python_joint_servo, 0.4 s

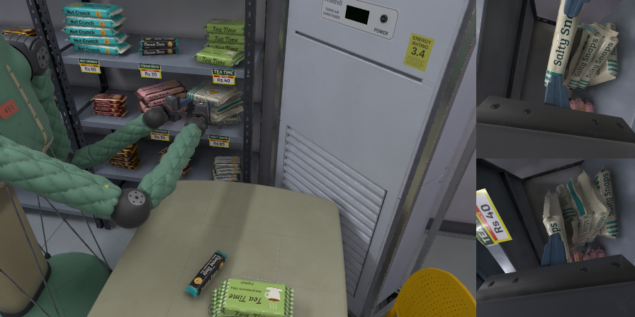R joints 60 2 -85 84 17 -1 -48, 699 466 243, 18 98 -1, 0 -1 -100, 0. L joints -7 7 8 130 -60 -63 -38, 594 511 240, 53 85 -1, 0 -1 -100, 0. Torso joints 708. Camera 896 -996 1010, -4 81 -58, 100 5 0
right.servo_j([1.042, 0.041, -1.482, 1.466, 0.299, -0.010, -0.836])
right.gripper.move(0.000)
left.servo_j([-0.121, 0.121, 0.135, 2.267, -1.052, -1.095, -0.664])
left.gripper.move(0.000)
torso.move(0.708)

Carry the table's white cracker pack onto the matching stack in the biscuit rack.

right.servo_j([1.053, 0.007, -1.488, 1.418, 0.300, 0.005, -0.829])
left.servo_j([-0.109, 0.139, 0.159, 2.250, -1.023, -1.086, -0.667])
